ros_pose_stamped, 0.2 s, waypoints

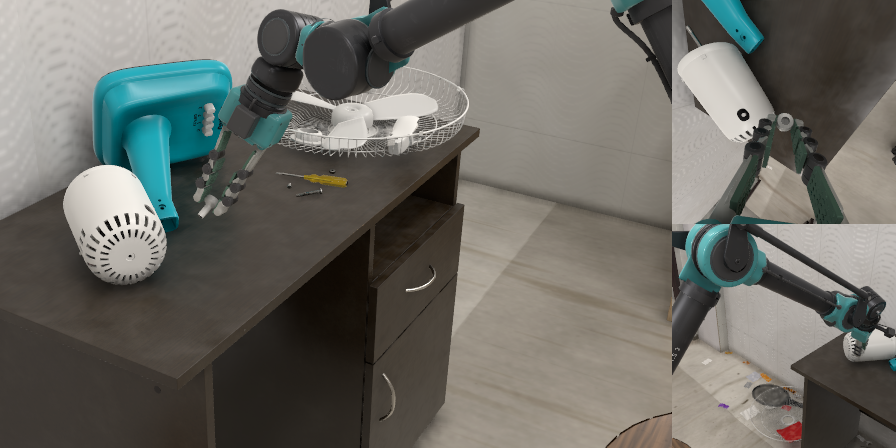R 995 -133 132, 38 21 -90, -91 -7 -41, 22. Camera 266 836 712, 43 -78 -46, -87 -49 3
pose: {position: {x: 0.9950, y: -0.1327, z: 0.1323}, orientation: {x: -0.729, y: 0.646, z: -0.074, w: 0.213}}
gripper: {position: 0.0217}

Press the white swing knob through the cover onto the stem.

pose: {position: {x: 1.0102, y: -0.1312, z: 0.1454}, orientation: {x: -0.725, y: 0.639, z: -0.161, w: 0.198}}
gripper: {position: 0.0014}
